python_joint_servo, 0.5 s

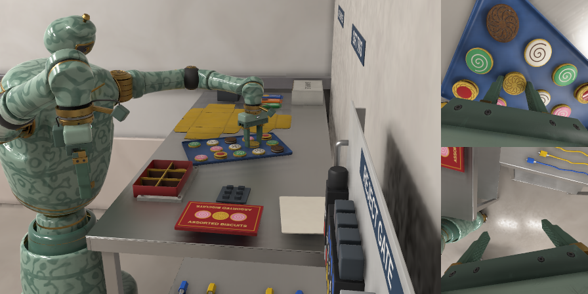R joints 129 31 -87 25 147 -150 10, 641 -437 269, 0 1 -100, 71 -70 -1, 110. L joints 98 71 -84 82 -125 106 -47, 539 499 21, 0 -1 -100, -42 -91 1, 46. Torso joints 180. Base. Camera 1315 -1041 651, -48 80 -35, 86 50 -3
right.servo_j([2.244, 0.547, -1.513, 0.441, 2.563, -2.619, 0.172])
right.gripper.move(0.110)
left.servo_j([1.712, 1.238, -1.465, 1.428, -2.185, 1.849, -0.827])
left.gripper.move(0.046)
torso.move(0.180)
base.move(0.000, 0.000, 0.000)

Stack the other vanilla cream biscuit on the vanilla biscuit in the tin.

right.servo_j([2.244, 0.546, -1.513, 0.438, 2.562, -2.619, 0.170])
left.servo_j([1.837, 1.253, -1.446, 1.610, -2.251, 2.053, -0.762])
left.gripper.move(0.043)
